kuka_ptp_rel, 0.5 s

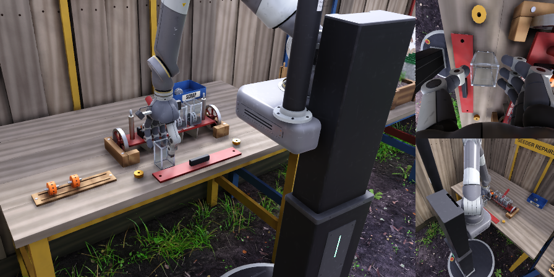R joints -55 44 -18 122 35 23 -9, 395 272 80, 0 1 -100, 99 10 0, 66, tips 0 -45 176, 30 43 178, 0 43 178, -30 43 178. Torso joints 899. Base. Camera -634 756 719, 74 -48 -47, -52 -85 4

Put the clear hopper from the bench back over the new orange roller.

GRIP(53.2)
SET_thumb({thumb_x 0.0, thumb_y 7.2, thumb_z 0.1})
SET_index({index_x 0.0, index_y -7.8, index_z 0.1})
SET_middle({middle_x 0.0, middle_y -7.4, middle_z 0.1})
SET_ring({ring_x 0.0, ring_y -7.3, ring_z 0.1})
